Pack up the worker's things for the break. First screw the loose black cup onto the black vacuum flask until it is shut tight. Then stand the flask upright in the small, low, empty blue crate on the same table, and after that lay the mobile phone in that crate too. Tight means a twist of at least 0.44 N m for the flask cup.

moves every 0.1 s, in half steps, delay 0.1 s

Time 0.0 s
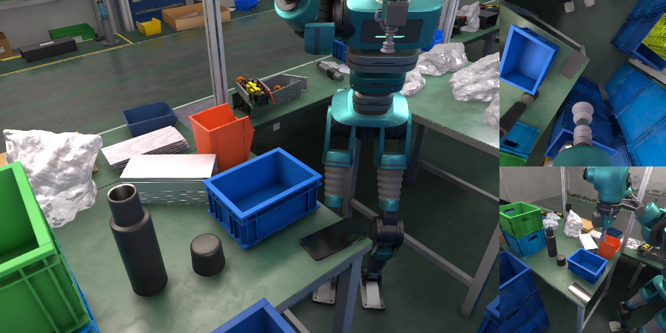C536 R556564423500600500599500483040e501531465

hold
R501504493499504494500
R504510482495510486500
R501516463491524470500
R500520442487538452500
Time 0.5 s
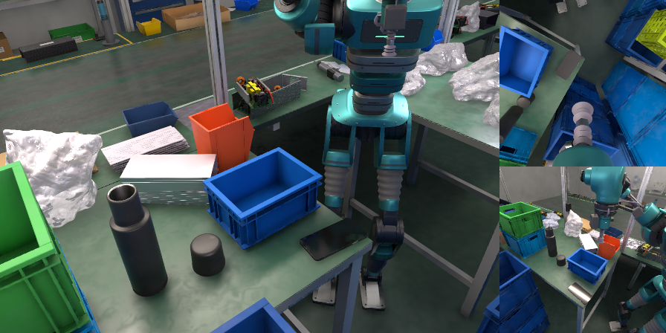C536 R557566420508600497597492478040e500532465

R489518426485548441500
R478510417485552435500
R463502418482556435500e438558520
R449498419482558435500e441552530
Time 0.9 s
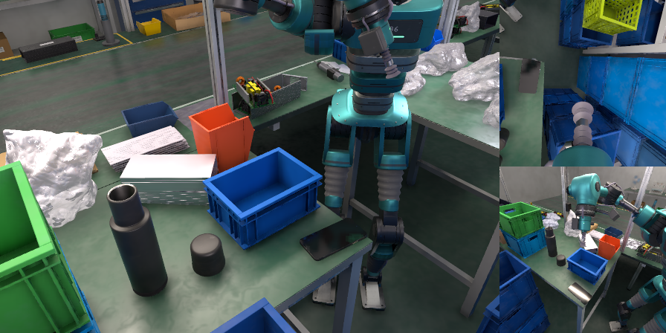C536 R553569404546586477570449449040e489544465

R432498424484560436500e444556533
R415500426484562439500
R402504434484562442500
R392510444485564445500
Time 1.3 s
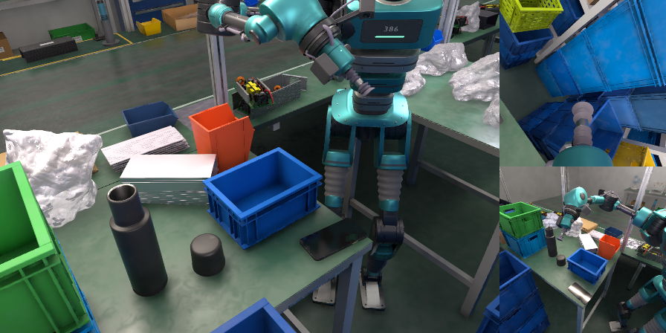C536 R537569387561555443511423438040e477556472

R385516456487562449500
R382522469487560452500
R381530481487560455500
R382540492486558459500
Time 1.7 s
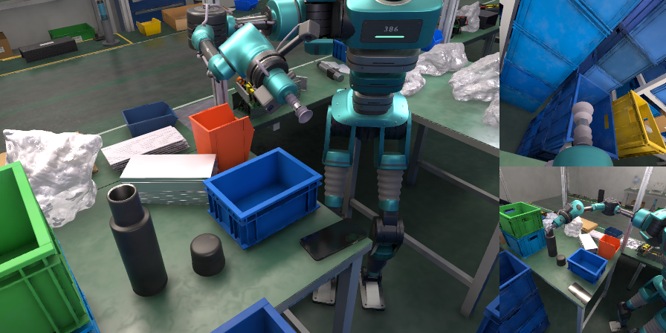C536 R511573378542527413454424454040e468567482

R387548506488556460500
R389554515488556460500e487480536
R394560526488556463500e488502531
R397572534490554467500e488532529
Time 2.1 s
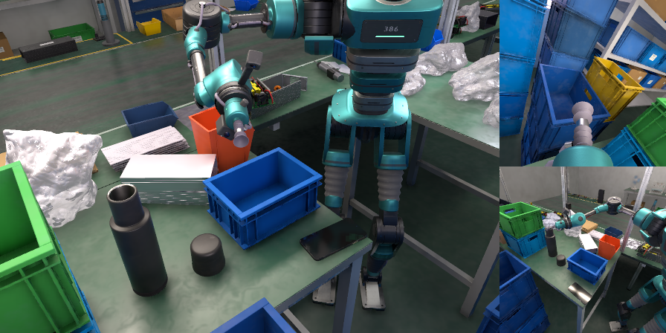C536 R487584380508511401420441487040e464567491

R407578541491552470500e489546530
R415580548491552473500
R419580551491550475500
R419582551489548479500
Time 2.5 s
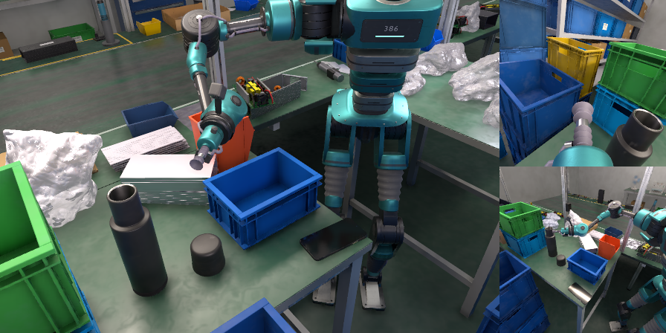C536 R467601390471507405411461525040e462575498

R420568541489544484500
R422550528490536490500
R438530518492528494500
R458514508494518495500
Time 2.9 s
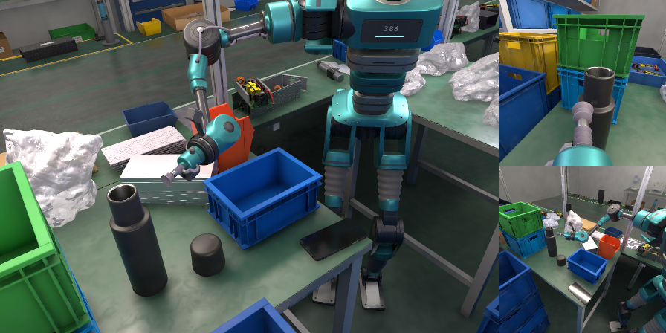C536 R449615398444505417419474553040e462581499

R476504502497508498500
hold
hold
R498498499500500500460
R492498491e501494488
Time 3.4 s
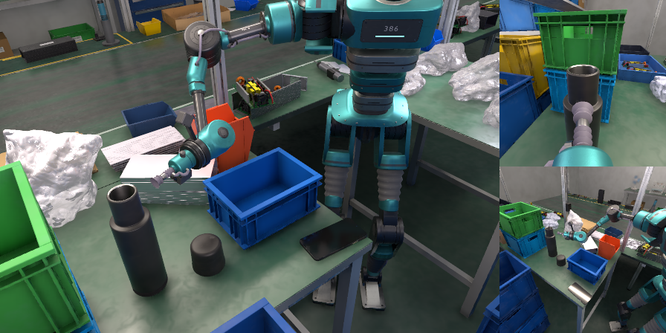C536 R445616399440504420422476558040e462582498

R485500481
R478500473
R475502468
R480502474
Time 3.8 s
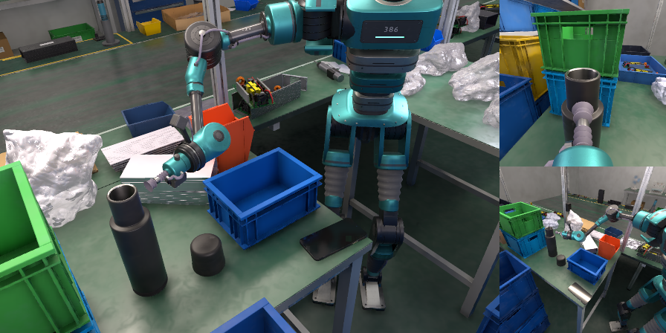C536 R442615395440503420422476558000e463581494

R488500486
R492500491
R496500492
R498500496
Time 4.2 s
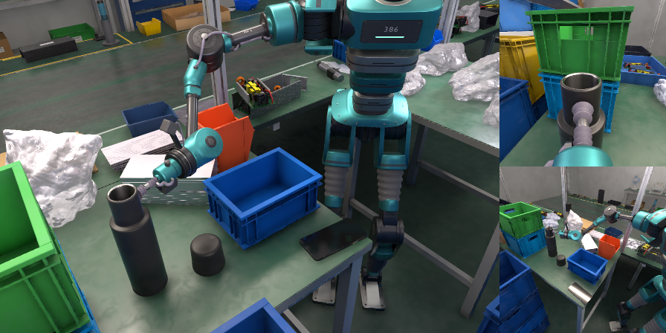C536 R438616391440504420422476558000e465582491

hold
hold
R499486502500502500500
R502474504500504500500
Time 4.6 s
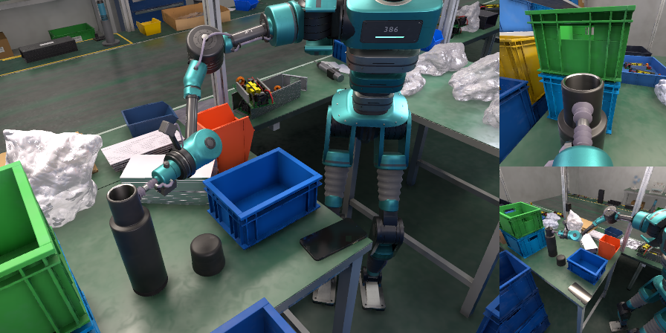C536 R438616390440504420422476558000e465582490

R508470519497508500500
R513478535496512502500
R515484555496520505500
R522488570496526505500
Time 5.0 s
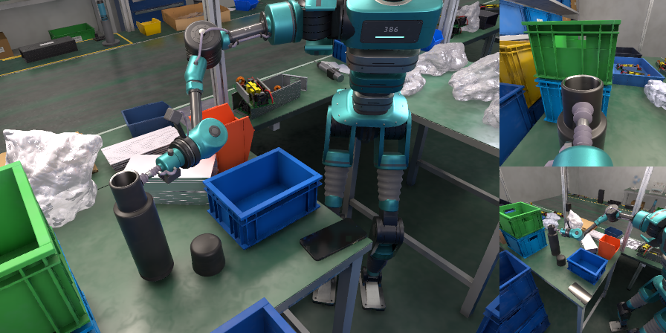C536 R440611396434502425427476564000e463581494

R530494579494530505500
R537498579494530505500e496500518
R543504574496528505500e498500509
R548508562495522504500
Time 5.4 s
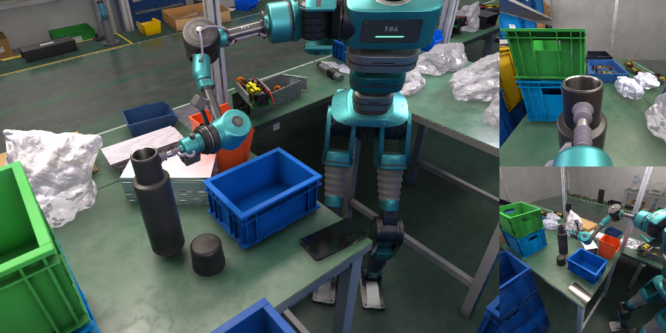C536 R447610413419498441443476579000e462581500

R542512548496516505500
R533510533498512503500
R522510520499508502500
R511508509497506500500
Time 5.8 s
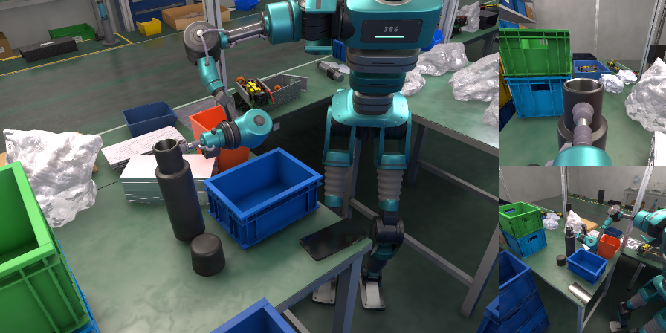C536 R455612423413496451453476585000e462582500

R503512502
R502514501499500502500e502514497
R504512501
R506510505500500500530
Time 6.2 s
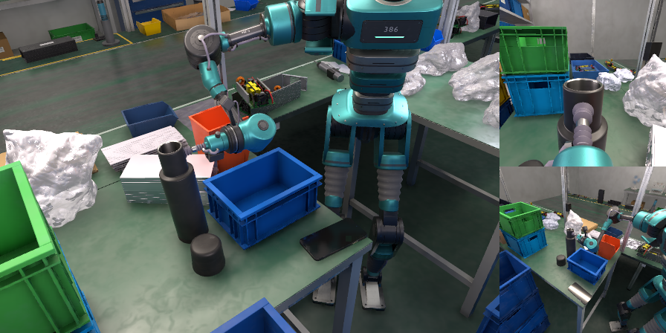C536 R456615424412495452455477586000e462584499

hold
R500508500
hold
hold
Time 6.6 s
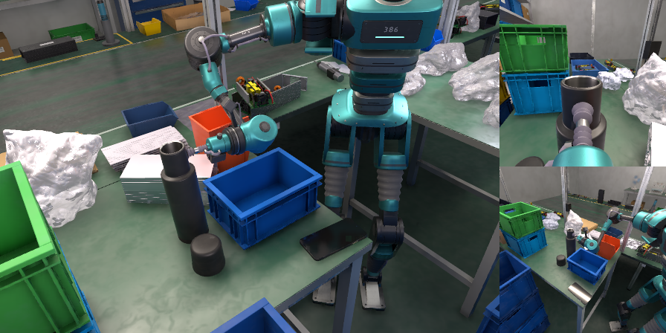C536 R457616424412495452455477586040e462585499

hold
hold
R511500506
R524502508
R545506504506496499500
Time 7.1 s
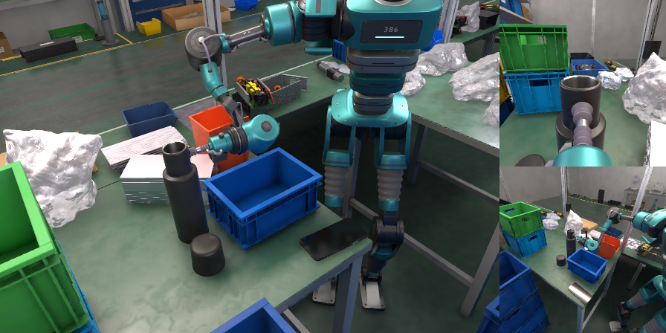C536 R459616425412495452455477586040e463585499

R557508491514496495500
R535502461532506482500
R502496433552516469500
R475502425563516458500
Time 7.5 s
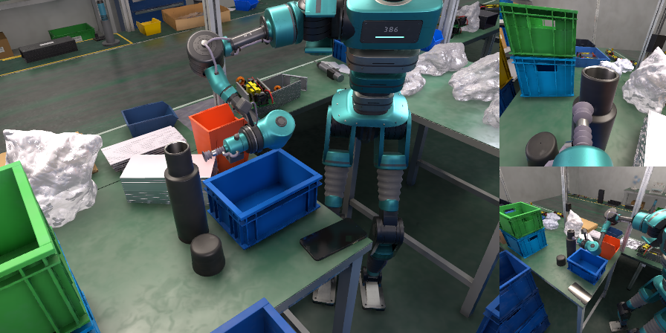C536 R467617420412512455454466582040e464586493

R460512431565512449500
R463522446560508440500
R475530458554504433500e519470459
R488536470547502427500
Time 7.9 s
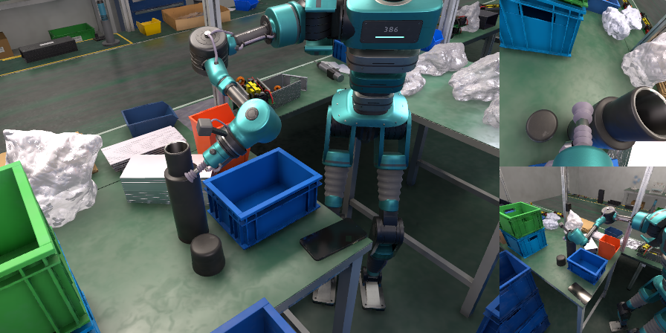C536 R459620406424562480443451566040e468581483

R500544480537504423500
R515560484524504420500
R524570483512506423500
R526574482503506441500
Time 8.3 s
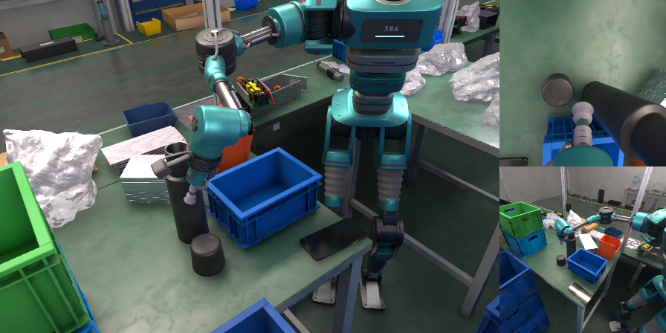C536 R461632401471596500422476558040e473579474

R524572483495504461500
R516556489494502478500
R509536495496500489500
R504516498498500496500
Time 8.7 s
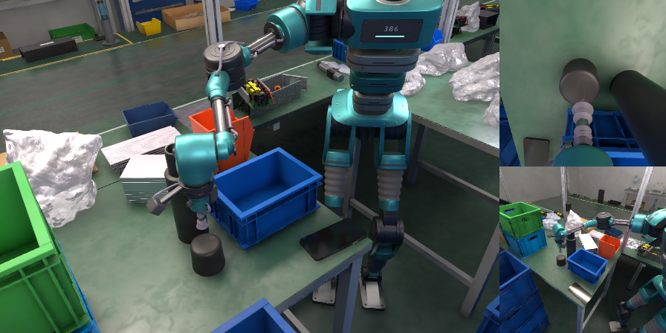C536 R465645398498600499420499560040e478586469

hold
R500500500
hold
R500502500500500500460
R500510500
R498522499
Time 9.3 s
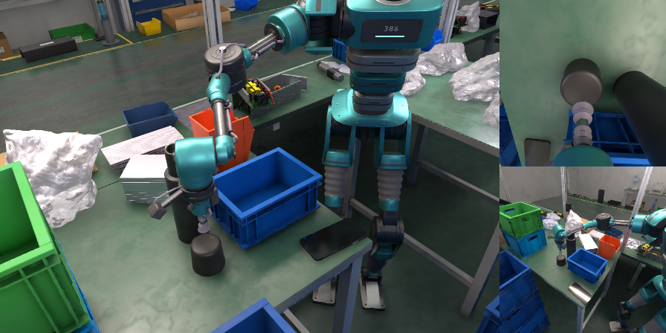C536 R465647398499600499420500560040e478587469

R500532497
R500538497
R498534499
R498522499
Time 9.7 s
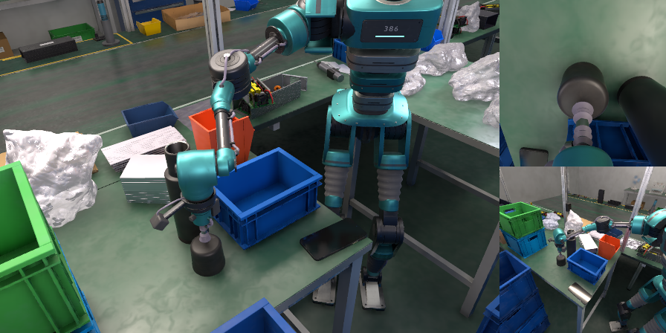C536 R465654397499600499420500560000e481590467

R500514500
R500510500
hold
hold
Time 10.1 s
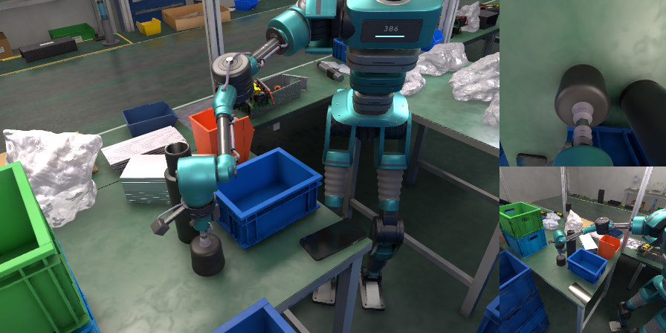C536 R465657397499600499420500560000e482592466

R502490501
R502472501e485480509
R500442500e479466511
R500420500e479460514
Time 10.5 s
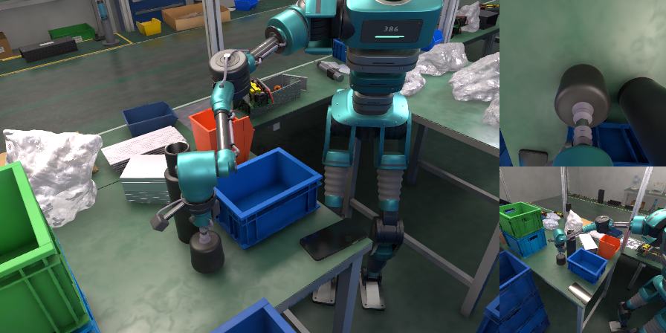C536 R465653397499600499420500560000e481590467

R500402500500498500500e481454515
R502390501500496500500
R504386505501496498500
R505386506501496498500
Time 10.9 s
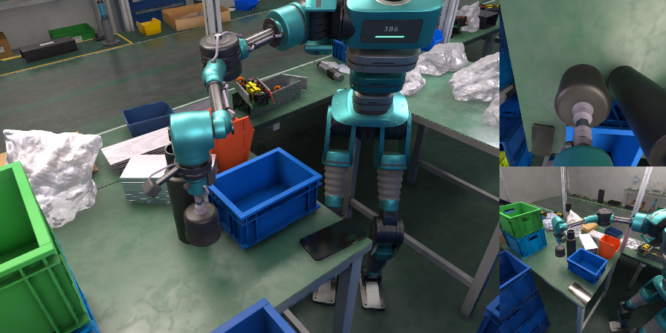C536 R465630397499600498419500559000e476580470

R503388510500494500500
R503388512500492500500
R500390523501492498500e493452512
R496396535501492498500e488452521
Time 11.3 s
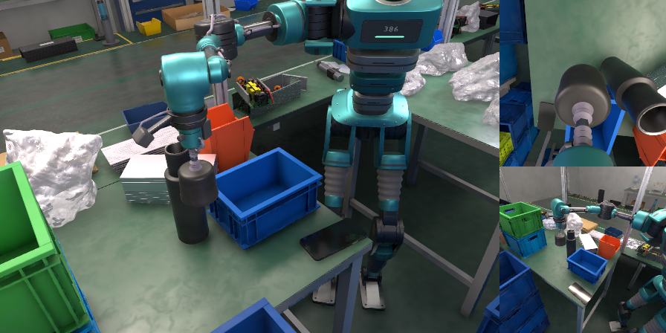C536 R466605400499600498416501554000e474571472

R481410554502490501500
R467428568502488501500
R456464572501488498500
R451496566501490498500
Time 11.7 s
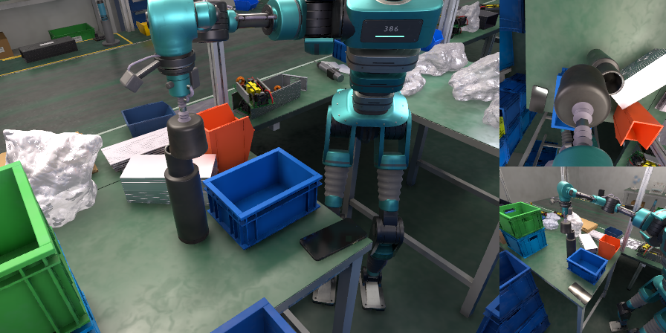C536 R461587413499600498412500547000e469563481

R462512546500494500500
R479516524500496500500
R491510508
R499504502
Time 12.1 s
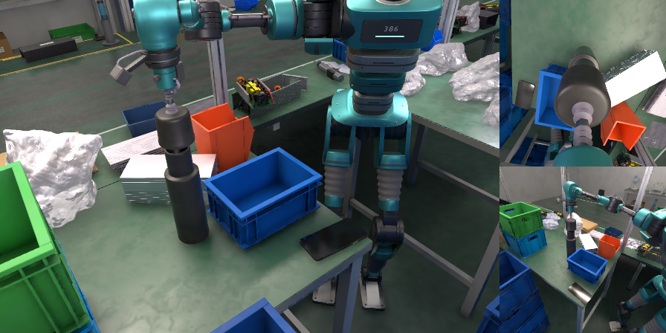C536 R454589421500600498410500543000e465565491

hold
hold
R498512499502490501500
R498526496502480501500
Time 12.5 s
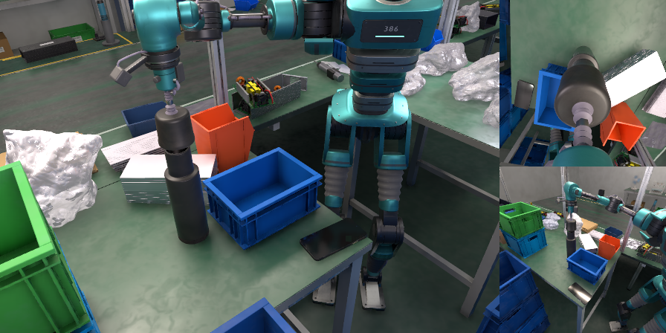C536 R454590421500600499410500543000e465566491

R498540496500474500500
R498548499501470498500
R500550500501470498500
R500546500500474500500
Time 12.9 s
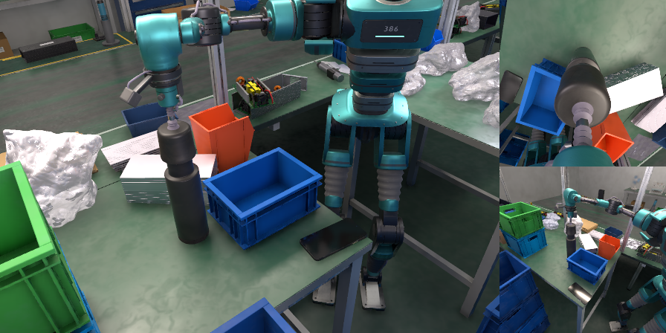C536 R454599421500600500403500523000e464568491

R500536500500484500500
R500526500500494500500
R500520500500498500500
R500516500e499498502
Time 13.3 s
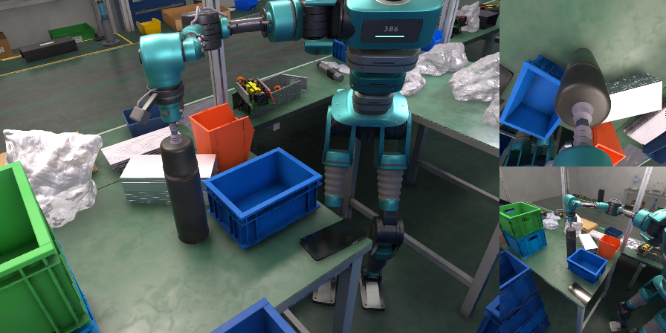C536 R454606421500600500401500513000e464571492

R500516500
hold
hold
hold
R500516500503506500500
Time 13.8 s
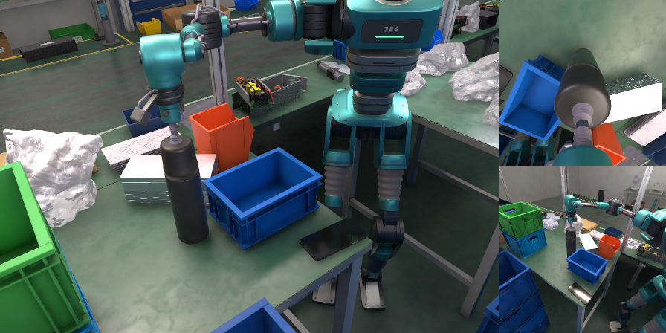C536 R453606421500600499401500512000e464571493

R500522500503514500500
R500528500500528500500
R500528500500544500500
R500526500501562498500
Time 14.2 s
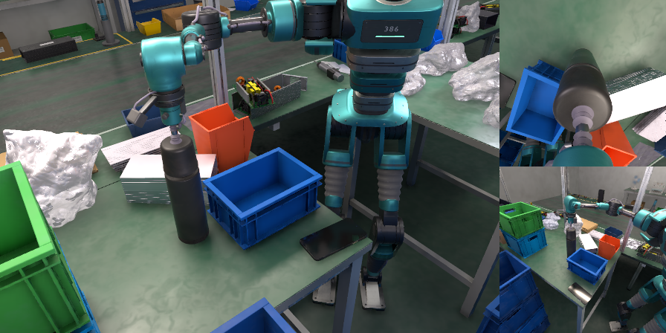C536 R453608421499600499404500527000e463571493

R500526500501576498500
R500528500503590500500
R501530498503600500500
R501532498501604498500
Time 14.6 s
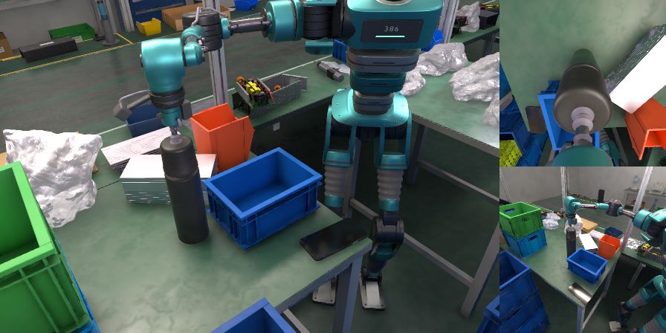C536 R453608421499600499436500577000e464572493

R500534500501604498500
R500534500503606500500
R500534500503606500500
R500534500501606498500
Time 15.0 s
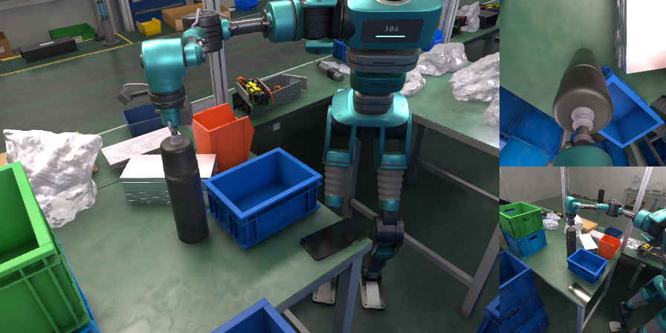C536 R453609421499600499509501600000e463573493

R500534500501606498500
R501534498504606498500
R501534498504606498500
R500534500501606498500
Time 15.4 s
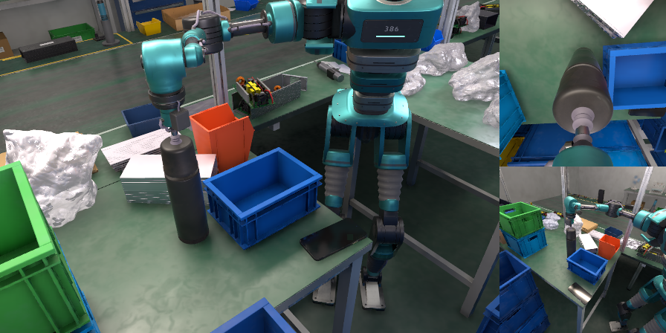C536 R453609421499600499577501563000e464574492

R500534500501606498500
R500536500502606497500
R501536498504606498500
R500536500503606500500
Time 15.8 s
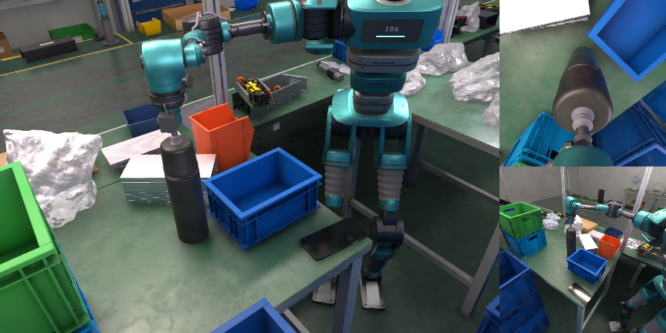C536 R453609421499600499599500489000e464575492

R500534500501606498500
R500536500502606497500
R501536498501606498500
R500534500503606500500
